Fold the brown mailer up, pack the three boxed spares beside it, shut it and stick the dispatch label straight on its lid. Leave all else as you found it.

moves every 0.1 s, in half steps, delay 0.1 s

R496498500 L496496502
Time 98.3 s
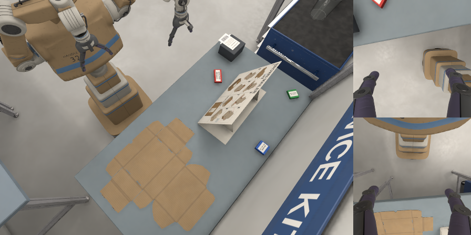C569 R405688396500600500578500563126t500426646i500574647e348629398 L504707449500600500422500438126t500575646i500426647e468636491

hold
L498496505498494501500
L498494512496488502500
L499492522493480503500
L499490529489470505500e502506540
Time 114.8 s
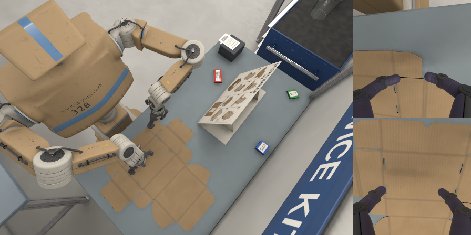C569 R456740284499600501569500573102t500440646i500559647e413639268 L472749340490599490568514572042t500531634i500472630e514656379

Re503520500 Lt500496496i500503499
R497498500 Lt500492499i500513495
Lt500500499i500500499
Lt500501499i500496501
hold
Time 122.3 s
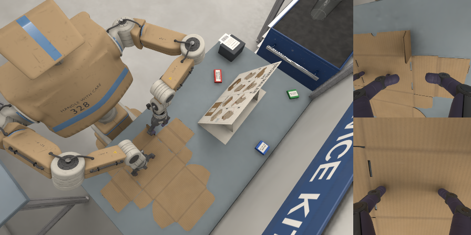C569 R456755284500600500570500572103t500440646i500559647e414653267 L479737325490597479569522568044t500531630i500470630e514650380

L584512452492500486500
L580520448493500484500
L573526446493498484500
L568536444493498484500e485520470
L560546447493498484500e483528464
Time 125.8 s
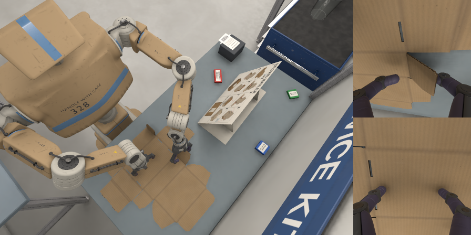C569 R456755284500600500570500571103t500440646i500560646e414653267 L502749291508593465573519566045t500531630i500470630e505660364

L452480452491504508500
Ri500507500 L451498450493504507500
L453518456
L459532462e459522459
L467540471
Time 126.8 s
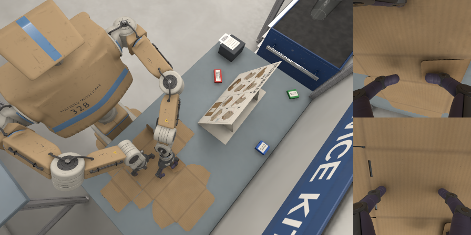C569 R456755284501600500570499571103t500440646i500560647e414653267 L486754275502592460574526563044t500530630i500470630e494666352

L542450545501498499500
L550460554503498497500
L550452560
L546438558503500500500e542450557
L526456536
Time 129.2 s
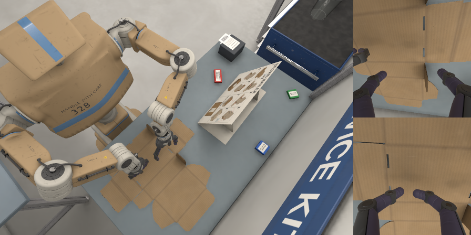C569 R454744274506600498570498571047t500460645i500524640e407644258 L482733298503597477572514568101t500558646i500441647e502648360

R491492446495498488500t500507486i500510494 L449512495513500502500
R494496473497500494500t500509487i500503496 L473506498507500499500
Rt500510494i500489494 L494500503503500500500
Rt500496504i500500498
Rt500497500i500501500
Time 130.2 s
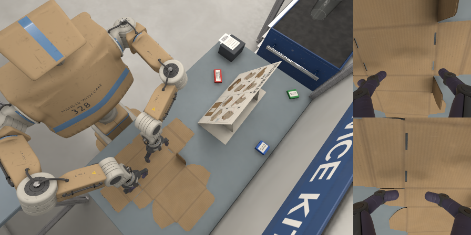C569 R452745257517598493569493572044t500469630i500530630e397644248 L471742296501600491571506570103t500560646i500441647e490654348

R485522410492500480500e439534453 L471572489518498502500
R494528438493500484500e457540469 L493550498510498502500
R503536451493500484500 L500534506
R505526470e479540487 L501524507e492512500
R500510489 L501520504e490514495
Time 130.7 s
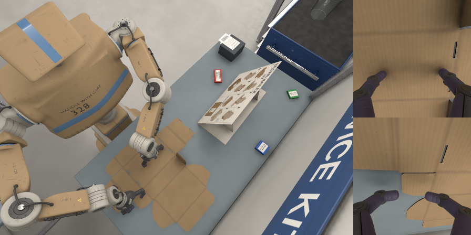C569 R451753239531595489567487573044t500469630i500530630e385654240 L467755295499600500570501571103t500560646i500441646e480662342

R500500500499500499500 L501520504
L501520504
hold
Lt500498501i500498502
hold
hold
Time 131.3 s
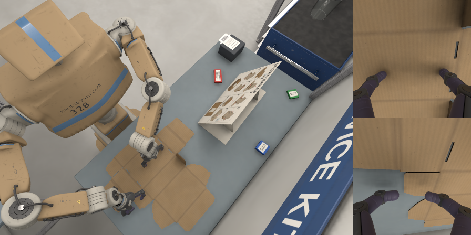C569 R451753239531594488567487573044t500469630i500530630e385655239 L467755295499600500570501571103t500561646i500442646e479662342

hold
R503498506
Lt500497501i500497501
hold
hold
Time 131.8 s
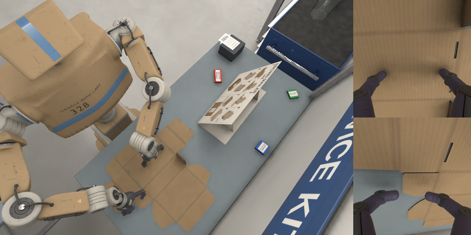C569 R451753240531594488567487573044t500469630i500530630e385655240 L467755295499600499570501571103t500561646i500441646e479662342

R501506501
R500516500 L498520504t500497501
R501524501500498500500 Li500497501
R501524504
R504518507 Lt500496501i500496501
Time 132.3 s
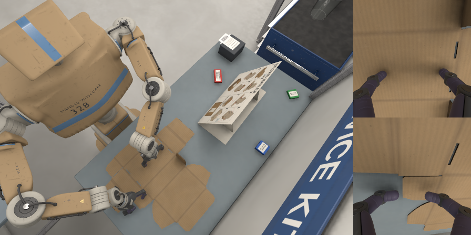C569 R452757240531594489566487574044t500469630i500530630e386658240 L467755295499600499570501571103t500561646i500441647e480662342

R508506509
R509502513 Lt500496502
R509500513
R507492510
R504482507t500501501 Lt500496501
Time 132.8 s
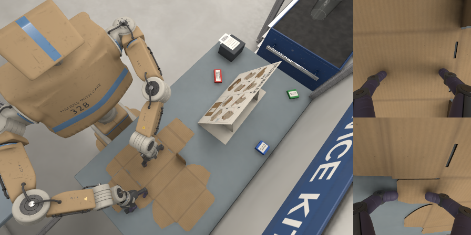C569 R453759241531594488566488574046t500467630i500530630e388659241 L467755295499600499570501571103t500561646i500441647e480662342

R505472509t500503500 Li500495500
R508464512 Lt500495501
R514458515t500504499
R519456520t500505499 Li500495500
R525460526t500507498
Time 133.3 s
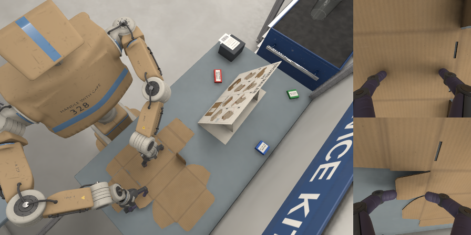C569 R455750243531594488566487574049t500465631i500530630e389654241 L467755295499600499570501571103t500561646i500441647e480662342

R523468525t500508498 Li500494500
R499488501t500509498 Lt500495500
R473512474t500509498e469504482
R464538465t500506499e469520482
R473552474t500499500e483528491
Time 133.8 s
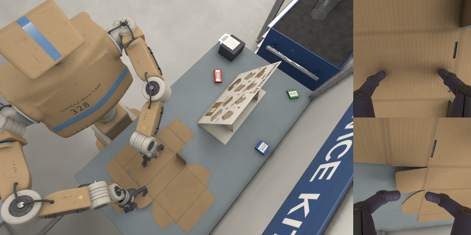C569 R454748241531594488566487574041t500473629i500530630e387652241 L467755295499600499570501571103t500560646i500440647e479662342

R488550490t500496501 Lt500496501
R500534503
R512516516
R520500522
R524484529500500497500 Lt500496502
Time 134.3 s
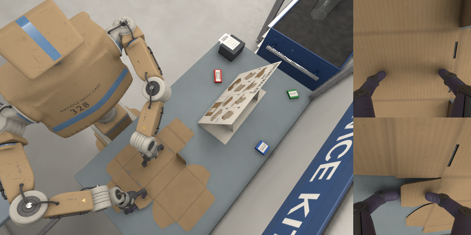C569 R454758241531594489566487574044t500469630i500530630e388659241 L467755295499600499570501571103t500560646i500440647e480662342

R526470531
R529454531504498496500
R530446532507496493500
R537450539509496492500
R541462544509496492500
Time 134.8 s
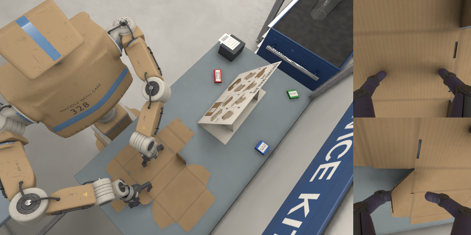C569 R461748250536593493564480574045t500469630i500530630e391654243 L467755295500600500570501571103t500560646i500441647e479662342

R546480550507496493500 Li500495499
R548498551507498493500e533510524
R545518548504498496500e540520531
R538530541e540528534 Li500495500
R529540534e533530532
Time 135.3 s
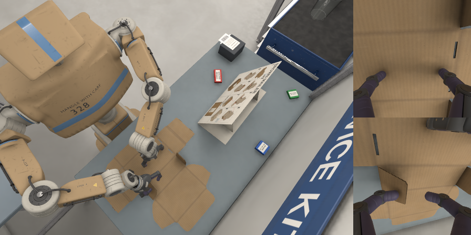C569 R473749262540592499561474575045t500469630i500530630e399658250 L467755295500600500570500571103t500560646i500440646e479662342

R519540523
R509524513
R499504501
R484470485 Lt500496501i500495501
R470446471 Lt500496500
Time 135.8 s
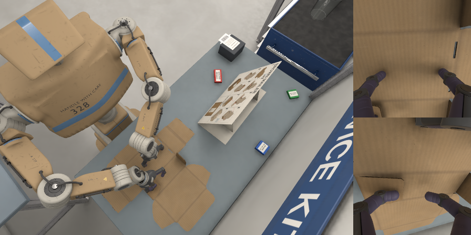C569 R475752264540591498561474575044t500469630i500530630e401660251 L467755295500600500570500571103t500560646i500440646e479662341

R456450456499502501500
R451466450497502503500
R467484468
R489494488500500503500 Lt500497501i500496500
R499498499
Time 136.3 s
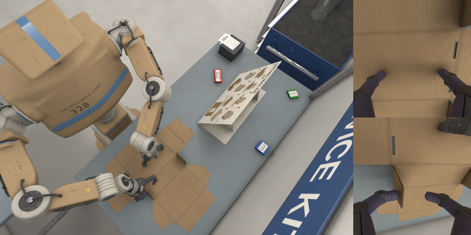C569 R466745255539592497562476575044t500469630i500530630e393654244 L467755295499600499570501571103t500560645i500440647e480662342

hold
hold
hold
R497498500 Lt500496502
hold
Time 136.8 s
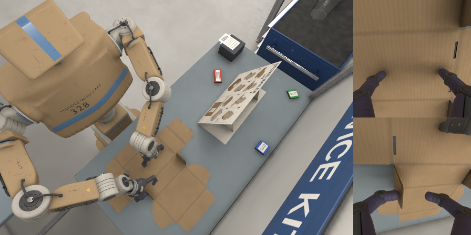C569 R466745255539592497562476574044t500469630i500530630e393654244 L467755295499600499570501571103t500560646i500440646e480662342

hold
hold
R490516466481508518500t500514500i500488500
R484528436465516533500t500507500i500495500
R490516454472512526500t500505500i500495500 Li500495501
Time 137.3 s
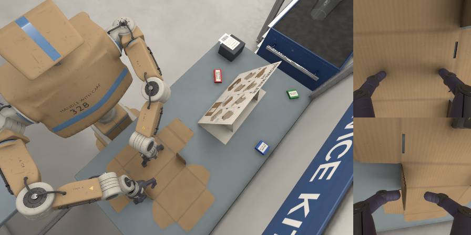C569 R465747250531594488567488574034t500475630i500526631e395654246 L467755295500600500570500571103t500560646i500441646e479662342

R495502486488506511500t500501500i500495500
Rt500501500
Ri500495500
Rt500503500i500495500 Lt500497500
R500498500t500503500i500495500
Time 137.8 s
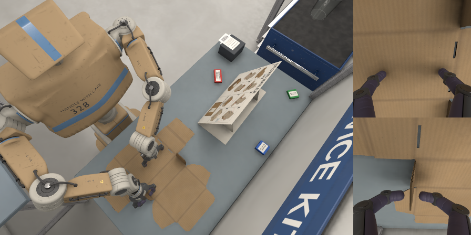C569 R463749245522595478570500571023t500479630i500518631e402654252 L467755295499600499570501571103t500560646i500441647e479662342

Rt500504500i500495500
Rt500504500i500495500 Li500495500
Rt500504500i500495500
Rt500504500i500495500 Li500496499
Rt500504500i500495500 Lt500497501
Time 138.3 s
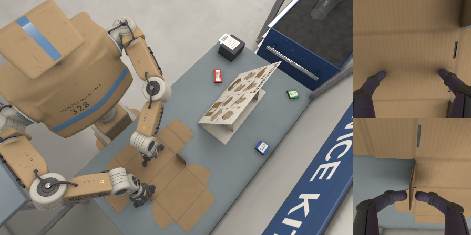C569 R463749245522595478570500571010t500485630i500511631e402654252 L467755295499600499570501571103t500560646i500440647e480662342

Rt500504500i500495500
Rt500504500i500495500
Rt500504500i500496500
Rt500504500i500497500
Rt500501499i500497498 Lt500496502
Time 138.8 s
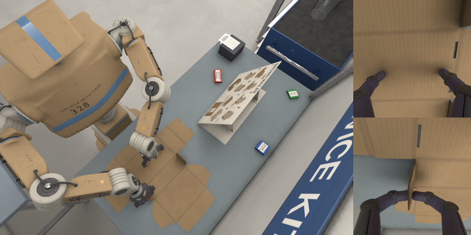C569 R463749245522595478570500571000t500490631i500506631e402654252 L467755295500600500570500571103t500560646i500440646e479662342

Rt500503497i500492495 Li500496501
Rt500506494i500488491
hold
R497496503t500508495i500487492
R490488510t500507496e497486497
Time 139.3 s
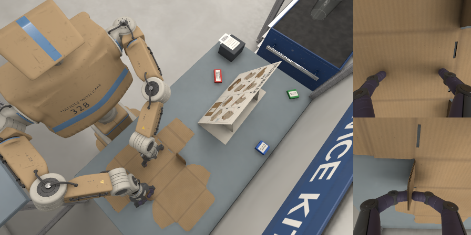C569 R464749245522595478570500571000t500490629i500506630e402654252 L467755295500600500570500571103t500560646i500441646e479662342

R481480515e493478493
R471476524
R466478531
R461484537
R458490540 Lt500497500
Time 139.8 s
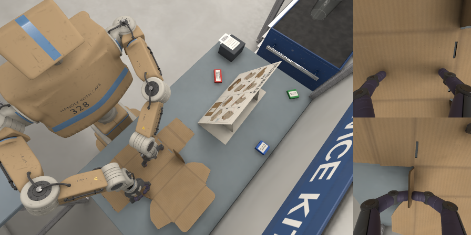C569 R457744252523595478570500571000t500490630i500505631e399649249 L467755295500600500570500571103t500560647i500440646e479662342

R459500541
R459508538
R462514535
R465520533e503508503
R469526529
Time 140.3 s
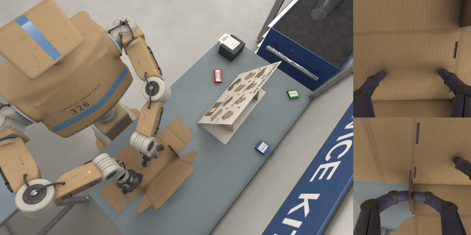C569 R448746261523595478570499571000t500490630i500505630e398650248 L467755295499600499570501571103t500560646i500440646e479662342

R472528523
R481520515
R491506505
R504488493
R518474481
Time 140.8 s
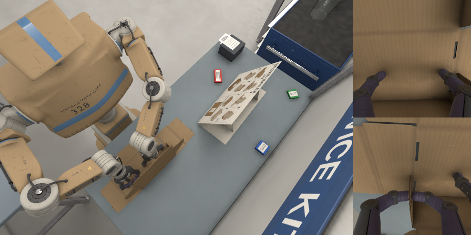C569 R446749263523595478570500571000t500490630i500505631e398652248 L467755295499600499570501571103t500560646i500440646e480662342

R526472473 Lt500497502i500496501
R526476473t500505497i500491494
R518486481t500502499i500496498
Rt500499500i500501499
Rt500496500i500503499 Li500496500
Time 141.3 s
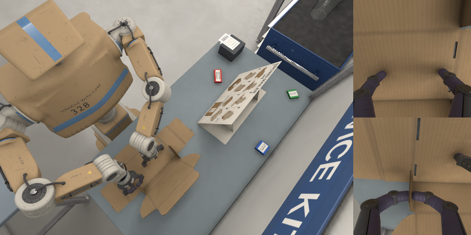C569 R451744258522595479570500571000t500490630i500506631e398649248 L467755295499600500570501571103t500560647i500441647e479662342

R499498501t500494500i500505499
Rt500488500i500514500
Rt500493500i500511500
Rt500497500 Lt500497500
hold
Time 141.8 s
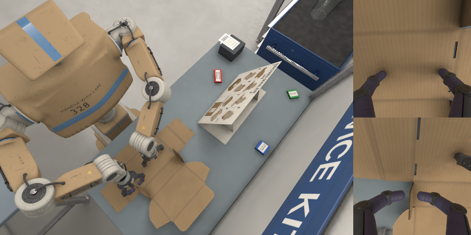C569 R451744258522595478570500571022t500479630i500518630e398649248 L467755295500600500570501571103t500560647i500441647e479662342

R499498501
R494492503t500496500i500505500 Li500496500
R476462506507500502500t500488501i500512500
R453434514514498506500 Lt500497501
R424442521518498508500e443456468
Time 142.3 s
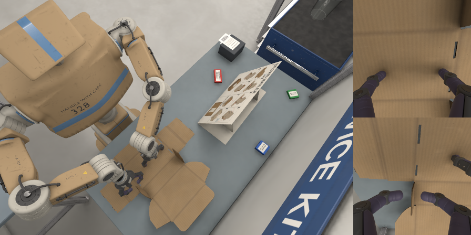C569 R446737259521596483570498571040t500471631i500527630e393644245 L467755295499600499570501571103t500560646i500440647e480662342

R406472528518498508500i500503500e435474465 Li500496500
R398504535518500508500e438500465
R402526539518500508500t500501499e443518468
R414544542519498509500t500501499
R423558547519498509500
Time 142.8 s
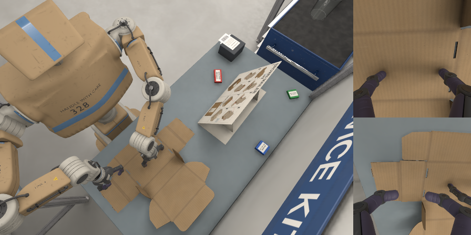C569 R421739268515599499569491571045t500469630i500530630e378644237 L467755295500600500570501571103t500560646i500441646e479662342

R439572552518498508500
R459572550515500508500
R476546533511500506500
R491514514
R498500504
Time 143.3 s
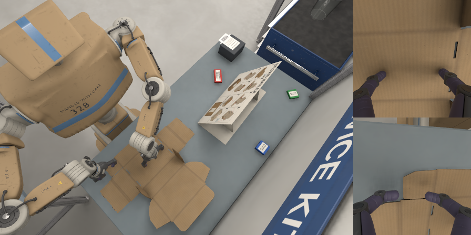C569 R411753278510599510570486570045t500469630i500530630e375657235 L467755295499600500570501571103t500560646i500441646e479662342

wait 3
R501498501 Lt500496502
hold
R501498501
hold
Lt500496501
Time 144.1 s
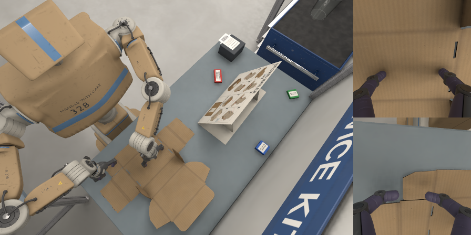C569 R412753278510599510570486570045t500469630i500530630e376657235 L467755295500600500570500571103t500560647i500441646e479662342

hold
R501502501
R500512500 Li500495501
R500522500
R500526503 Lt500496500
R503522506
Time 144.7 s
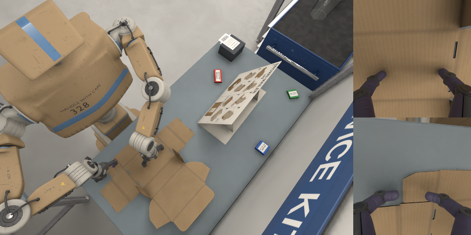C569 R412757278510599510570486570045t500469630i500530630e376659235 L467755295500600500570501571103t500560647i500441647e479662342

R507512507 Li500495500
R510504510 Lt500497501
R509502513 Lt500497501
R508496512
R505488509
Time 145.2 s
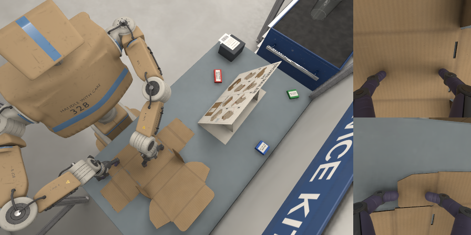C569 R414759280509599510570487571046t500467630i500530630e379662237 L467755295499600499570501571103t500560646i500441647e480662342

R504476507t500502501
R507466507
R511462512t500504499e514470506
R516458518t500505499e521464508 Li500495499
R522458523t500506498
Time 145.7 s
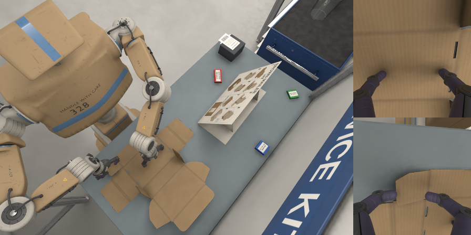C569 R415751281509599510570487570049t500464632i500530630e381655238 L467755295499600499570501571103t500560646i500441647e480662342

R526462528t500508498
R511478515t500509498
R484500485t500510498
R466526466t500508498
R466548466t500502499
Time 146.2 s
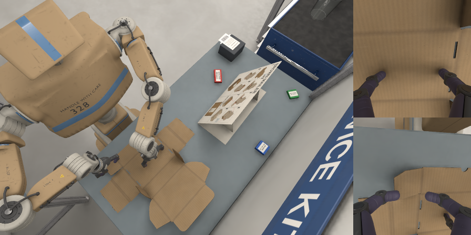C569 R414749280510599510570486570041t500473629i500530630e378654236 L467755295500600500570500571103t500560646i500440646e479662342

R479554481t500497501 Li500495501
R496542498t500496501 Li500495501
R508522512 Li500495501
R518508522 Lt500496502
R525492526
